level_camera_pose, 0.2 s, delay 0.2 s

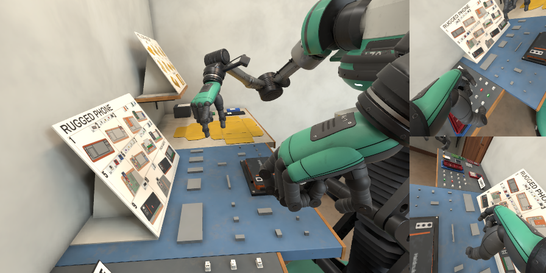R 15 189 618, 13 99 -8, -58 1 -82, 47, tips 15 4 123, 15 90 124, 6 44 74, -10 40 66, -22 39 59. L 120 184 238, 7 99 14, 90 0 -45, 36, tips 15 -12 112, 15 -82 113, 7 -43 75, -10 -40 66, -21 -39 60. Base. Camera 349, -3 32 95, 100 8 0
R504547404513599492442501418047t500500500i500500500m500500500r500500500l500500500 L530546310507599514590500455036t500500500i500500500m500500500r500500500l500500500 B500500500

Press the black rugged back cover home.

R504546406514599492445501416047t501500499r500501500 Lt499500500l500500499
